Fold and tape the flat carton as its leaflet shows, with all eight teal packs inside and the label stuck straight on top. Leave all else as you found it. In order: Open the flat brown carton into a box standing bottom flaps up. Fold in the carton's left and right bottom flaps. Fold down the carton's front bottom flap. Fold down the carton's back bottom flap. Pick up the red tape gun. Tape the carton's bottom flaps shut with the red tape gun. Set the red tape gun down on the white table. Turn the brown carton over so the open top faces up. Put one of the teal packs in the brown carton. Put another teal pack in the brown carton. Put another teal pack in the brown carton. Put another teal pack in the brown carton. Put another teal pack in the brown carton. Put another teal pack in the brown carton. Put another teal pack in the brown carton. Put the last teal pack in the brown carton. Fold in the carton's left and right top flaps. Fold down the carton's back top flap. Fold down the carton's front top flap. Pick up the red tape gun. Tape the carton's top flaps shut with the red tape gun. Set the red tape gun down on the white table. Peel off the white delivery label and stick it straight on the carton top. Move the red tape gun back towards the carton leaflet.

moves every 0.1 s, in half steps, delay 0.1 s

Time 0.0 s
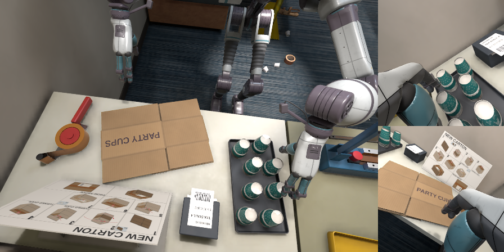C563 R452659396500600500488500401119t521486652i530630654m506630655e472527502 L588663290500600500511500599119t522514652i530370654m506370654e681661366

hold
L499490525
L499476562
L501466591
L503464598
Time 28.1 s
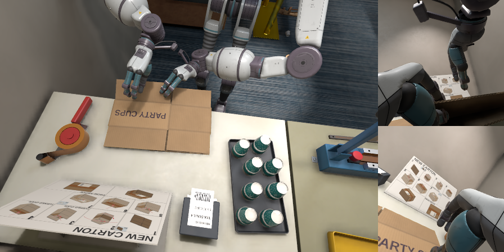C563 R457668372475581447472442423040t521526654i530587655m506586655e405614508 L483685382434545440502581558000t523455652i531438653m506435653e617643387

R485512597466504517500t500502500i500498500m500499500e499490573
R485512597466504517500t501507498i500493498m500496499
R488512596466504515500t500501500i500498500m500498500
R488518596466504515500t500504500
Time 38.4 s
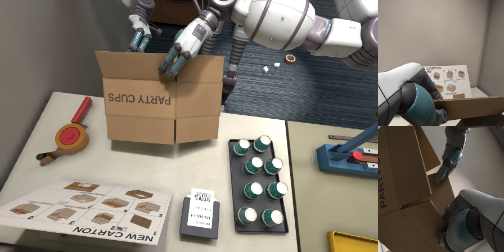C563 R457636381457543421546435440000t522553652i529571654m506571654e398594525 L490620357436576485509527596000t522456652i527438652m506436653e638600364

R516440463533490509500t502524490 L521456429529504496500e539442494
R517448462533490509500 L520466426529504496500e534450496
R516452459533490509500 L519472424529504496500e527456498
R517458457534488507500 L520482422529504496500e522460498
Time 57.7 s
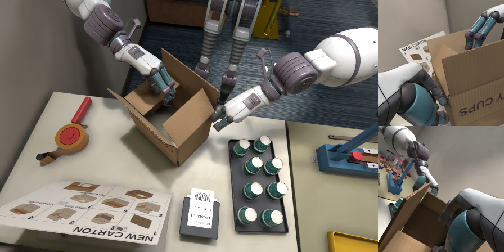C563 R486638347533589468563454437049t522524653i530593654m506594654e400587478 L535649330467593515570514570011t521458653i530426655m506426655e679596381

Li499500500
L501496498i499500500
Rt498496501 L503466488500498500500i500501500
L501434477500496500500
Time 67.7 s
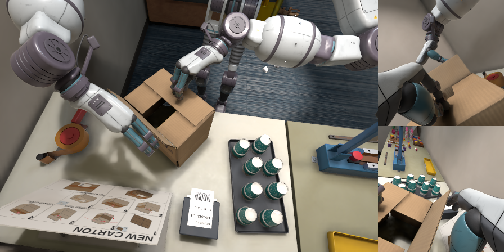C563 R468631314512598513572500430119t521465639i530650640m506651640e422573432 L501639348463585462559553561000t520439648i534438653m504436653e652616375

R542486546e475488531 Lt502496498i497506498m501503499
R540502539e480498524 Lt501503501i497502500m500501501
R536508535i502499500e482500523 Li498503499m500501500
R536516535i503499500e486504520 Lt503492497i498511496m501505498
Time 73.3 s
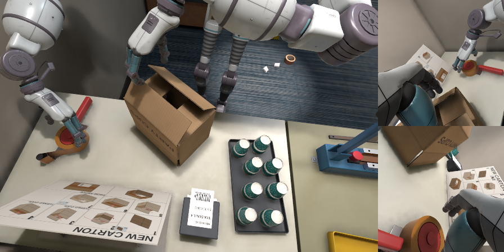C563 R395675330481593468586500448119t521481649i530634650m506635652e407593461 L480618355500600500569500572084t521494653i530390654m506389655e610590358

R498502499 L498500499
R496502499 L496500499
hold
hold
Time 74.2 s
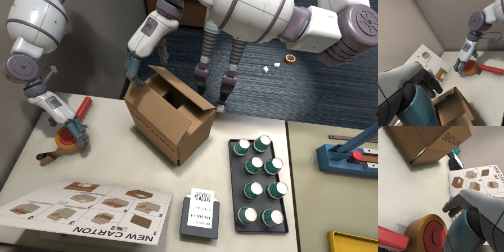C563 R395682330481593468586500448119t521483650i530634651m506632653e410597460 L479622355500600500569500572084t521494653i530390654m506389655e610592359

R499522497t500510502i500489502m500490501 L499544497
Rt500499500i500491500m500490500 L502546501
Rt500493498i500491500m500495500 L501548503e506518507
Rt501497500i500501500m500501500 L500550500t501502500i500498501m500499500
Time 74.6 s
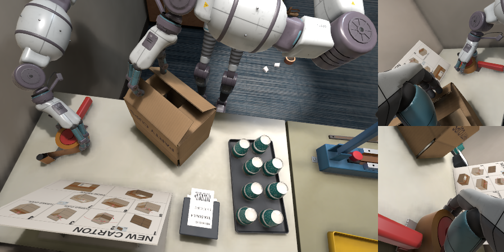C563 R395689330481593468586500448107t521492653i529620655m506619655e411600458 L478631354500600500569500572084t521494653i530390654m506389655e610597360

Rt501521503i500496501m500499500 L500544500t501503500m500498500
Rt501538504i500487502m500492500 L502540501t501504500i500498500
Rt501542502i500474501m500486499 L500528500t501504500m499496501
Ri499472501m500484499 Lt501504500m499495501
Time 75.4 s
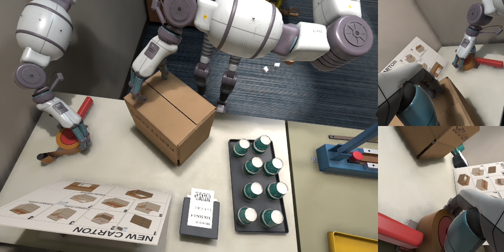C563 R396689330481593468586500448099t521498654i530618655m505618654e412600458 L478638354500600500569500572087t521496653i530387655m505390654e611600361

R503466508 Lm500492501
R517458533 Lm500492501
R537464566500498500500 Lm500491501
R555482597500496500500e450466607 Lt500502499
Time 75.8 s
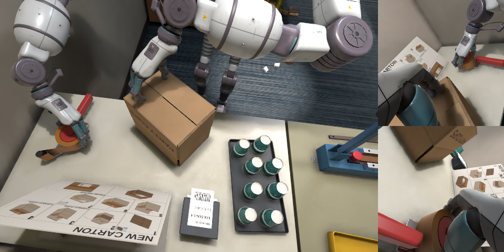C563 R397684333480593468585500448099t521498654i530618655m506618654e408597463 L478638354500600500569500572089t522497653i530387655m506389654e611600361

R562490610e453464615
R568498617e462466614 Lm500493501
R566502612501496498500e473470603
R553512589e483482575 Lm500494501
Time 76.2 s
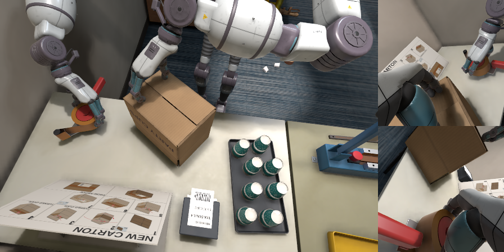C563 R410682355480592467586501449099t521498654i530618655m506618654e398590486 L478638354500600500569500572090t521497653i530387655m506386654e611601361

R537528564e492496548
R521536534e498506521 Lm500496501
R506530511501498498500e503510503 Lt500501501m500497501
R500516500
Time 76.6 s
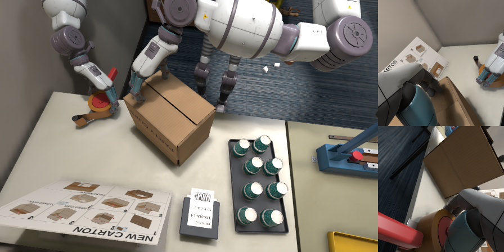C563 R419687370481592467587500450099t522498654i530618655m506618654e396588498 L478638354500600500569500572091t521498653i530387655m506385655e611601361

Lm500498501
hold
Rt499533500i499472501 Lt500496500i500503500m500500499
R499502497t499525501i499479501m501488500 Lt500489501i500508501m500504500
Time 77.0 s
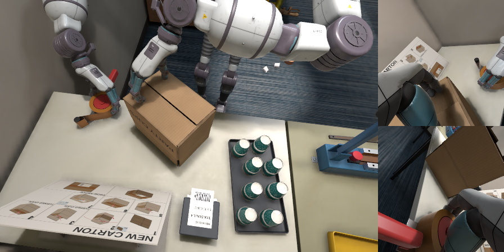C563 R419689370482593467587500451099t522498654i530618655m506618654e397589498 L478638354500600500569500572091t521498654i530387655m506385655e611600361

R499502497t500508501i500493501m500496500 Lt501481500i499512500m500507499
Rt500501500i500501500m500501500
Rt500501501i500502500m500502500 Lt501486500i500505500
Rt500501501 Lt501494500i500500501m500501500
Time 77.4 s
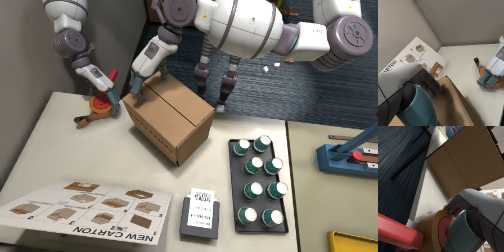C563 R419689370482593467587500451102t521496654i530619655m506618655e397590498 L478638354500600500569500572078t521491654i529394655m506390654e611600361

Rt500501501i500501500m500501500 Lt500499500i500498500m500498500
Rt500499500i500503500m500503500 Lt500502500i500497500m500498501
Rt500495499i500506500m500509500 Lt500504500i500496500m500497501
Rt501490497i500510498m500514499 Lt500505500i500495500
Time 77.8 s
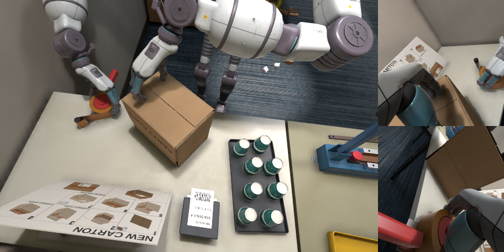C563 R419689370482593467587500451108t521494654i530622655m506621655e397589498 L478638354500600500569500572076t521488654i529395655m506390654e611600361

Rt501489496i500506498m500509499 Lt500505500
Rt500493497i500503498m500503499 Lt500505500i500496500
Rt500499500
Rt499502501i500505498 Lt500504500
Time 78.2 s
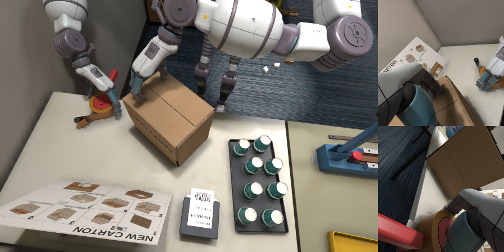C563 R419689370482593467587500451119t522483650i530628654m505632654e397589498 L478638354500600500569500572079t521491654i529390655m506392654e611600361

Lt500504500i500499500
hold
Ri500503499
R500494500499500502500t500502501i500498501m500498501 Lt500504500
R502456501489492513500t500504502i500494501m500495501
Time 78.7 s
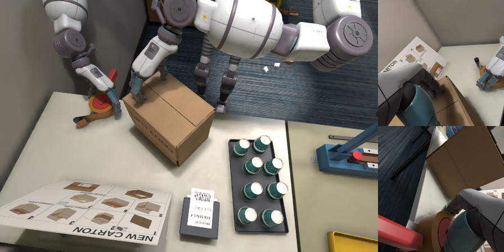C563 R419689370482593467587500451119t521485651i530629654m506632654e397589498 L478638354500600500569500572081t521492654i529389655m506392654e611600361

R503416503475484525500i500495501
R505408504463474539500t500504501i500497500m500495500 Lm500496501
R508426507458468552500t500504501m500496500 Li500498500
R509436504456466558500t500505501i500499500m500499500e494466549
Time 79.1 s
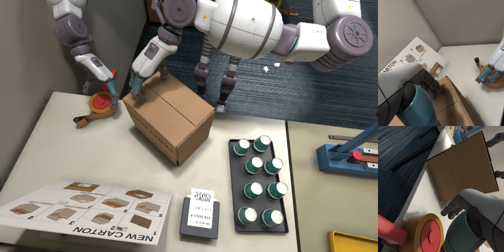C563 R419675370471582451591508460115t521490653i530623655m506627655e395583506 L478638354500600500569500572082t522493654i529389655m506392654e611600361

R508436501453466559500t500512502i500494501m500498500
R510438497454464557500t500502500i500499500m500499500 Lm500496500
R512440496454462557500t500497499i500502500
R514438492454460557500
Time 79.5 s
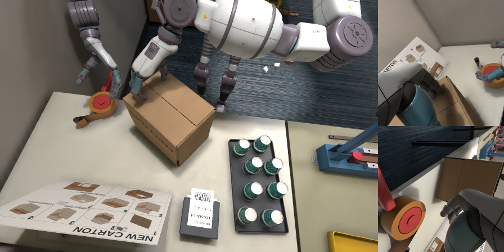C563 R420660369460546421590537476103t521499654i530619655m506624654e394578516 L478638354500600500569500572083t522494654i530388655m506392654e611600361

R513440494455458555500
R510444502458456557500t500499500
R503452514463458556500
R494480526472464549500
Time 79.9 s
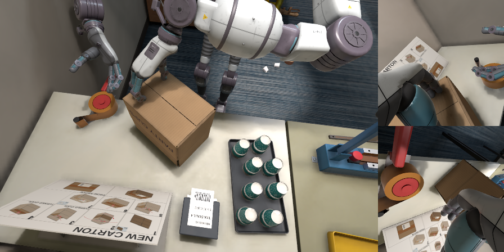C563 R424645368477504403575565485111t521493653i530624655m506624654e394576523 L478638354500600500569500572084t522494654i529388655m506390654e611600361

R486508535484470541500
R481524538490474537500
R479528537491474539500
R477538543493466546500
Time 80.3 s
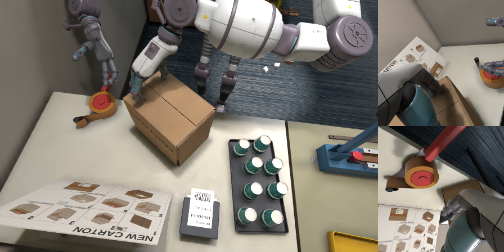C563 R423643375502486401554584489111t521493653i530623655m506624655e394570528 L478638354500600500569500572085t522494654i529388655m506390654e611600361

R471540547494460554500
R468542548499456558500
R470542549501454558500
R471540547505452560500
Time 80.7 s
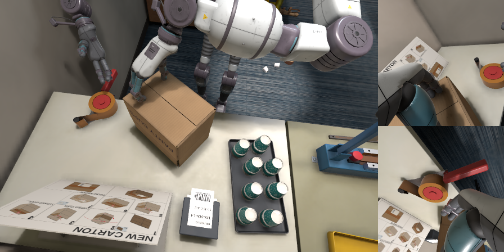C563 R420651385534488407522597496111t521493653i530623655m506624655e395567531 L478638354500600500569500572085t522494654i529388655m506390654e611601361

R473540547506450562500
R473538547509448564500
R474538546512450563500
R480526529508464544500
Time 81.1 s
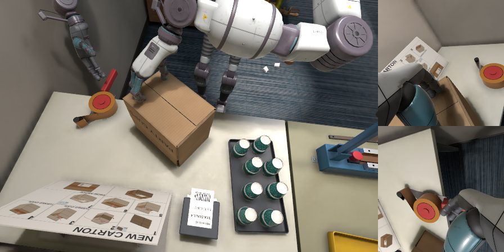C563 R416660396565514425479598500111t521493653i530623655m506624655e395566534 L478638354500600500569500572085t522494654i529388655m506390654e611601361

hold
hold
hold
hold
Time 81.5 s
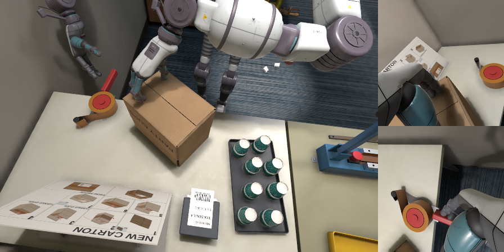C563 R413664401571530437460592499111t521493653i530623655m506624655e395566535 L478638354500600500569500572085t522494654i529388655m506389654e611600361

hold
hold
R501502496
hold
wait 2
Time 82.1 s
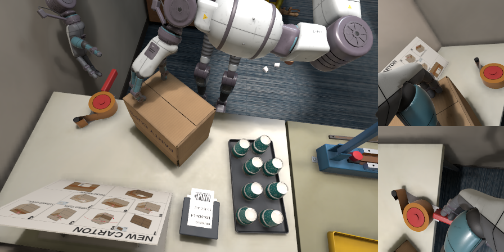C563 R414664401571530437461592499111t521493653i530623655m506624655e395566534 L478638354500600500569500572085t522494654i529388655m506389654e611600361

Rt503502501i500502499
Rt533521502i501512496m500508500
Rt565555489i504528487m500529495
Rt569587466i507545471m500548486
Rt532602445i507541469m501552475
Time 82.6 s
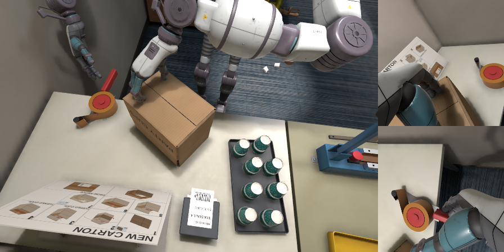C563 R414664401571530437461592499097t572526651i532643647m505643653e395566534 L478638354500600500569500572085t522494654i529388655m506389654e611600361

Rt487585448m501531481
Ri501509491m501513489
Rt487517488i500500499m500505495
Rt495504497i499484512m500495504
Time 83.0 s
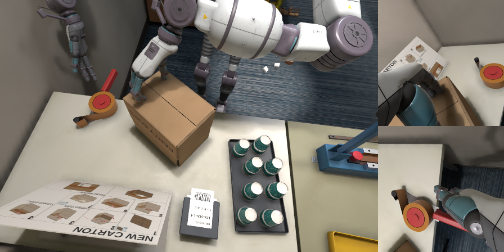C563 R414664401571530436461592499036t578624594i537677620m506685631e395566534 L478638354500600500569500572085t522494654i529388655m506389654e611601361

Rt502498502i497455519m500468516
Rt503495504i496439509m500437515
Rt505494505i497446497m500434502
Rt505495503i499470493
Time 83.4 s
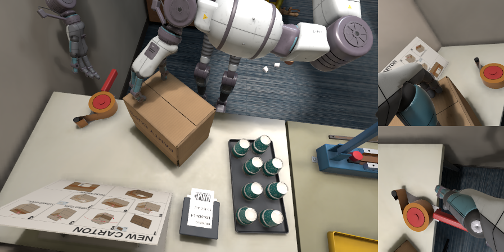C563 R414664401571530436461592499000t579622596i534621637m506637647e395566534 L478638354500600500569500572085t522494654i529388655m506389654e611600361

Ri500488496m500483495
Rt502498501i500495498m500493496
hold
R500516500
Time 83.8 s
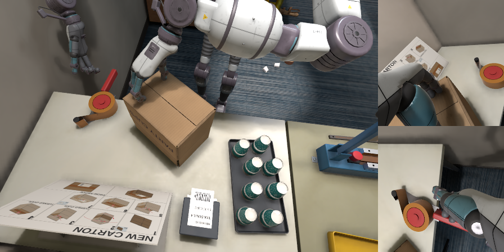C563 R414664401571530437461592499000t583618598i533601630m506607639e395566534 L478638354500600500569500572085t522494654i529388655m506389654e611601361

R499552504
R500586506502500501500
R501602503
R507602498
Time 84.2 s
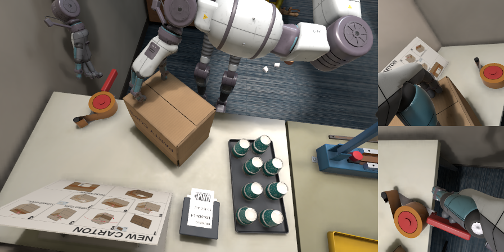C563 R414676402572530437460592499000t583618599i533600630m506605638e394567530 L478638354500600500569500572085t522494654i529388655m506389654e611601361

R517598494
R532586489i499491496m500489495
R555558481i499484492m500482491
R568530479i499485491m500483490
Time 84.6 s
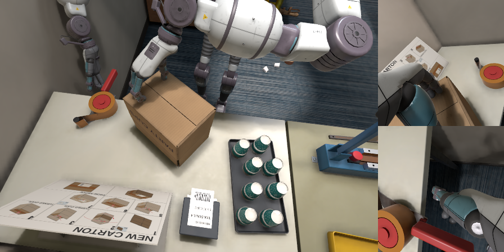C563 R419695400572530437460592499000t583618599i533595627m507599635e393573518 L478638354500600500569500572085t521495654i529389655m506389654e611601361

R561510481i500486490m500485489
R547502484i500488489m501487488
R535502488i500489488m501488487e500502485
R525502491i500491488m500490487e501506492
